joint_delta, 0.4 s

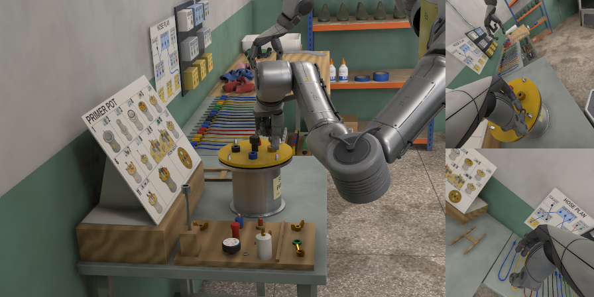R joints 71 95 -72 114 -105 52 -136, 562 -372 302, 0 0 -100, 100 1 0, 44, tips 14 20 134, 26 81 135, 7 81 136, -11 44 71. L joints 37 48 -39 132 68 -74 0, 502 104 197, 0 0 -100, -27 96 0, 0, tips 18 -39 123, 19 -62 124, 7 -48 73, -11 -44 65. Torso joints 812. Base. Camera 365 1463 687, 18 -92 -34, -98 -17 -6

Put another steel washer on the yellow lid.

R500500500500500500500501t500500500i500500500m500500500r500500500 L489498495498493510490500t501496499i501504498m500500500r500500500 B500500500
